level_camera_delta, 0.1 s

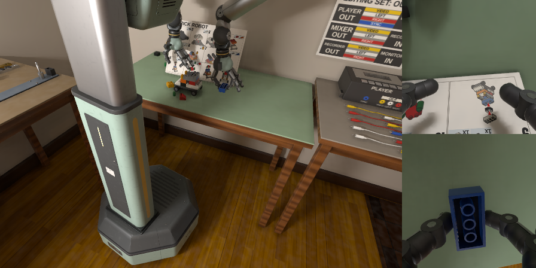R 143 487 984, 16 99 -4, 92 -17 -35, 26, tips 0 -23 145, 23 84 142, 0 20 146, -23 79 145. L -115 482 1211, 1 100 0, -87 0 49, 60, tips 0 40 137, 23 -103 129, 0 -38 139, -23 -102 129. Base. Camera 1299, 4 63 78, 100 -7 0

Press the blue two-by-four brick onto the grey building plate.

R512535496500500499485t500515494i500498501m500478491r500498501 L500500500500500500499t500500501i500501500m500500500r500500500 B500500500
